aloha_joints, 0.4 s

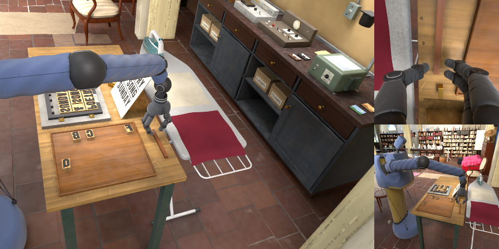R joints 105 16 -126 69 -65 25 -40, 962 -147 907, 0 0 -100, -100 -5 0, 34, tips 0 -28 176, 15 28 178, -15 29 178. Torso joints 678. Base. Camera 506 -1172 1917, 40 65 -64, 91 -38 18
[1.838, 0.287, -2.198, 1.197, -1.137, 0.428, -0.695, 0.23, 0.000, -0.028, 0.176, 0.015, 0.028, 0.178, -0.015, 0.029, 0.178, 0.678, 0.000, 0.000, 0.000]

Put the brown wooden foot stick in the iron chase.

[1.810, 0.286, -2.199, 1.189, -1.120, 0.409, -0.693, 0.20, 0.000, -0.027, 0.177, 0.015, 0.026, 0.178, -0.015, 0.026, 0.178, 0.678, 0.000, 0.000, 0.000]
